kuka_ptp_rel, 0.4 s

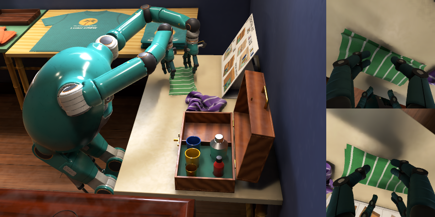R joints 139 -6 -74 51 -83 91 146, 392 280 865, 4 2 -100, -51 86 0, 46, tips 0 -32 145, 12 31 147, -12 31 147. L joints 113 93 -75 103 -76 91 -21, 496 350 859, -5 -2 -100, 52 -85 -1, 46, tips 0 32 145, 12 -30 146, -12 -31 147. Torso joints 327. Base. Camera 640 -1384 1825, -14 81 -57, 99 13 -6

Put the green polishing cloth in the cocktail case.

R: PTP_REL {A1 1.74, A2 -4.38, A3 -0.66, A4 -6.33, A5 0.12, A6 -0.22, A7 12.89}
R: GRIP(46.1)
L: PTP_REL {A1 0.40, A2 -1.28, A3 -0.11, A4 2.49, A5 0.12, A6 0.29, A7 -11.20}
L: GRIP(46.1)
